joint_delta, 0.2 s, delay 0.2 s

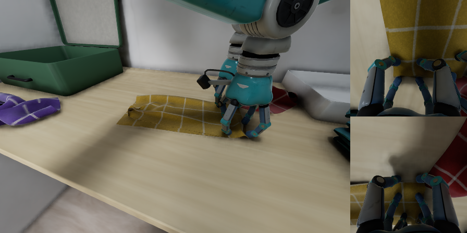R joints 87 38 -95 80 -84 68 23, 519 -148 814, 0 0 -100, -82 -57 0, 46, tips 0 -29 123, 29 0 123, 0 30 123, -30 0 124. L joints 93 -3 -88 62 -88 72 117, 402 -138 814, 1 -6 -100, 82 58 -3, 48, tips 0 31 123, 30 0 123, 0 -31 123, -31 0 123. Torso joints 402. Base. Head 2 36. Camera 165 3 1009, 81 3 -59, 4 -100 0

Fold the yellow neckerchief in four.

R501497490496505491497501i500500500m500500500r499500500 L495498496496498496498499t500500500i500500500m500500500r500500500 T501
